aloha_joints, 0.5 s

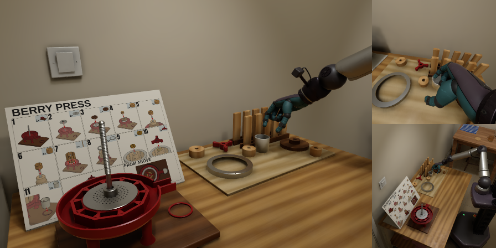R joints 85 66 58 92 -31 16 4, 545 -309 126, 25 44 -86, 88 -48 0, 37, tips 15 11 124, 15 82 125, 6 44 74, -10 40 66, -21 39 60. Torso joints 695. Base. Camera 187 526 402, 64 -71 -29, -75 -66 -3
[1.488, 1.153, 1.011, 1.613, -0.537, 0.284, 0.072, 0.39, 0.015, 0.011, 0.124, 0.015, 0.082, 0.125, 0.006, 0.044, 0.074, -0.010, 0.040, 0.066, -0.021, 0.039, 0.060, 0.695, 0.000, 0.000, 0.000]

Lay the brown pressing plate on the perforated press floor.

[1.539, 1.257, 0.971, 1.382, -0.556, 0.330, 0.088, 0.39, 0.016, 0.011, 0.124, 0.015, 0.082, 0.125, 0.006, 0.044, 0.074, -0.010, 0.040, 0.066, -0.021, 0.039, 0.060, 0.695, 0.000, 0.000, 0.000]
